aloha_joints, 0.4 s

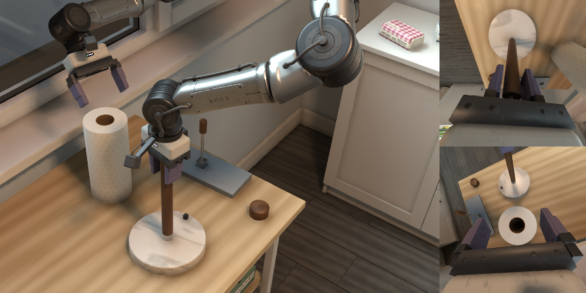R joints -13 -2 -1 110 41 -83 107, 347 -101 1081, 20 68 -71, 96 -29 0, 94. L joints 48 30 -95 89 52 -67 -123, 418 131 1017, 0 0 -100, -21 -98 0, 34. Torso joints 707. Base. Camera 1149 695 1843, -66 -40 -63, -54 84 5
[0.842, 0.523, -1.650, 1.560, 0.900, -1.161, -2.151, 0.37, -0.232, -0.033, -0.019, 1.927, 0.714, -1.452, 1.871, 1.00, 0.707, 0.000, 0.000, 0.000]

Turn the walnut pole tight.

[0.698, 0.517, -1.436, 1.559, 0.803, -1.273, -1.308, 0.37, -0.232, -0.032, -0.019, 1.927, 0.714, -1.451, 1.870, 1.00, 0.707, 0.000, 0.000, 0.000]
